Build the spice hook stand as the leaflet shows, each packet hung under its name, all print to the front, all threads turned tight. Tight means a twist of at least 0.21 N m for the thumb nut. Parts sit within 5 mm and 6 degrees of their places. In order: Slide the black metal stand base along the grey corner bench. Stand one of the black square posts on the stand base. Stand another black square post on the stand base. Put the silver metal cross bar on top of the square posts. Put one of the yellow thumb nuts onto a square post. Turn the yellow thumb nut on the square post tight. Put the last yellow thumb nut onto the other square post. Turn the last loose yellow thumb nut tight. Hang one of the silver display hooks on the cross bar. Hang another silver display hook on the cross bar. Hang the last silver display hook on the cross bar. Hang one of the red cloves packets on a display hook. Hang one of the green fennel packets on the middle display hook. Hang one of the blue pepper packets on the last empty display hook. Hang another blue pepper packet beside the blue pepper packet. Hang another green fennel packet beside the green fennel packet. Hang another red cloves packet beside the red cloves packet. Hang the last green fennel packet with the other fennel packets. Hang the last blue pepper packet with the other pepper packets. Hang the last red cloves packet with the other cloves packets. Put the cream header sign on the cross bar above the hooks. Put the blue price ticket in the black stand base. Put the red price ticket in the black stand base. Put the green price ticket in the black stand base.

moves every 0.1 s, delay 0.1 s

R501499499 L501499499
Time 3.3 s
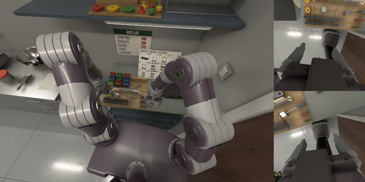C558 R531669330500600500597500476094e541551298 L446660337500600499597500477094e455542305

R501497499 L501496499
R500490498e500491500 L500490499e500491500
R500482498e500482500 L500482498e500483501
R501476498e500478499 L501476498e500477499
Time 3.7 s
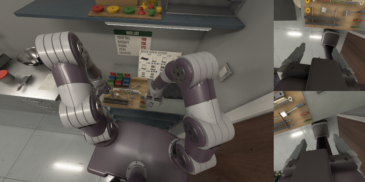C558 R531669330500600500597500476094e541552298 L446660338500600499597499477094e455543305

R501475498e501477498 L501474498e501477497
R501475499e501477498 L501475499e501478497
R501478499e500480500 L501478499e500480500
R500480499e500480501 L501480499e500480501
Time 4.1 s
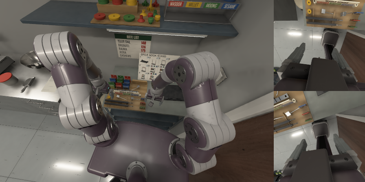C558 R532667331500600500597500476094e541551297 L446658338500600499597500477094e455542304

R500482499e499482502 L500482499e499481503
R501488499e499486504 L500488498e498485505
L501495498
hold
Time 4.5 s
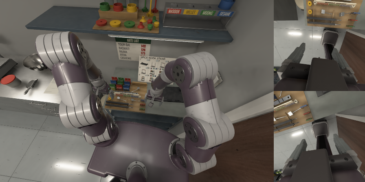C558 R532669331500600500597500476094e541551298 L446660337500600499597499477094e455542305

hold
hold
hold
R500499498 B501502501
B506510504
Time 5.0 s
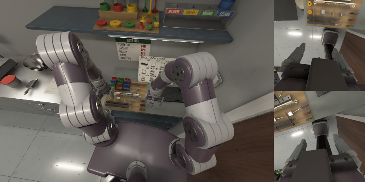C558 R532669331500600500597500476094e541551298 L446660337500600499597499477094e455542305

B513522509
B520534514
B525543518
B528548520
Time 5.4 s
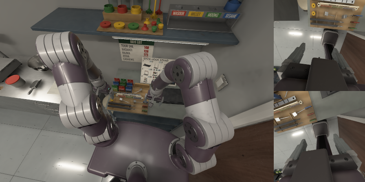C558 R530669331499600501597501476094e538551301 L445659338500600500597500477094e452542308

B528550521
B527548520
B524542518
B519533514
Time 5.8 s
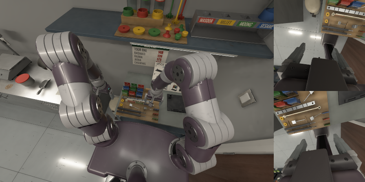C558 R532669330500600500597500476094e542551297 L447661337501600499597499477094e456542304

B512521509
hold
hold
hold
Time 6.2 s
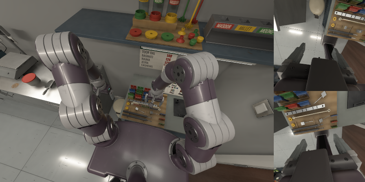C558 R533669329500600500597500476094e544550296 L448660336501600499597499477094e458541303

hold
hold
hold
hold
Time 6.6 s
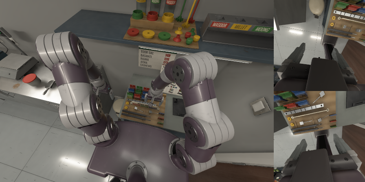C558 R531669331500600500597500476094e540551299 L446660338500600499597500477094e454542306

hold
hold
hold
R510504498500504500460 L498498498500497500500
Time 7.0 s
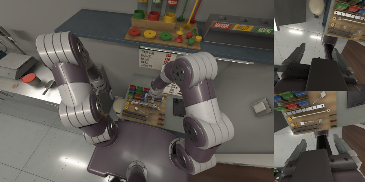C558 R532669330500600500597500476094e541551298 L447660337500600499597499477094e455542305

R520510499500509499460 L492497498500493500500
R534517500500514497460 L488495497500489500500
R545523500500519497480 L485493496500487500500
R552526498500523497500 L484491495500484501500
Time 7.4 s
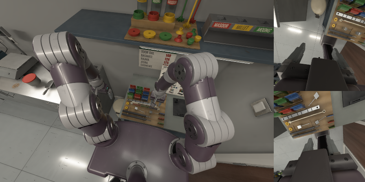C558 R540674331502600500593498464047e545553302 L443659337501600499599499487094e454541304

R555526498500524496500 L483491495500483501500
R556527498499524495500 L482492494500483500500
R556528498499524495500 L481492494500483500500
R555527498499524496500 L481491495500483501500
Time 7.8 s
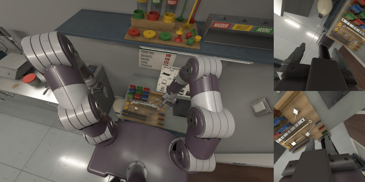C558 R563686330506600497575493434036e558563310 L435656335501600500599499512094e450540301

R555527498499524496500 L481491495500483501500
R556527498499523495500 L481492495500483501500
R556527499499522495500 L481492495500483501500
R555527499499521495500 L482492495500484500500
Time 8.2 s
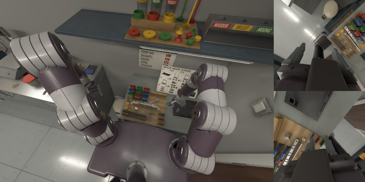C558 R586698330509599492547488412036e575575313 L427652334501600500593500537094e448539298

R555527499499521495500 L484493495500485500500
R555527499499520495500 L487494496500488501500
R555528499499519495500 L491496497500492501500
R555528499499518495500 L496497498
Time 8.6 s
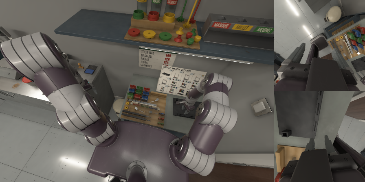C558 R610711329510598486516484403036e590591313 L420650332500600500582500557094e446538296

R555527498498517496500
R551528498498516496500
R545529497499513496500
R529526496500508497500
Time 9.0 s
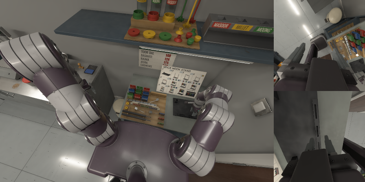C558 R633723329510597479490480402036e602610310 L418649332500600500580500559094e445538296

R514520496
R505511498
R501503499500500498500
hold
